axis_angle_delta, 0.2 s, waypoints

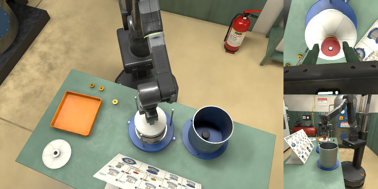R 540 -56 205, -1 0 -100, 100 2 -1, 57. Base. Camera 917 -111 1170, -45 4 -89, 20 98 -6

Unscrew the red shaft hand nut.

position: 0.1 0.0 0.0; rotation: -0.01 0.00 -1.00 29.5; gripper: 3.2
base: 0.0 0.0 0.0
